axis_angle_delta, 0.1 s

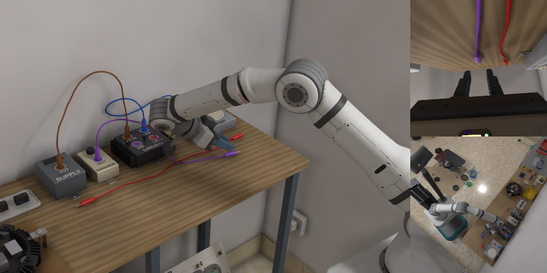R 590 178 47, -12 -81 -57, 99 -16 1, 30. Camera -402 916 850, 70 -47 -54, -54 -84 4

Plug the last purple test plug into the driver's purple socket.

position: 0.0 -0.3 -0.4; rotation: -0.01 0.02 1.00 0.5
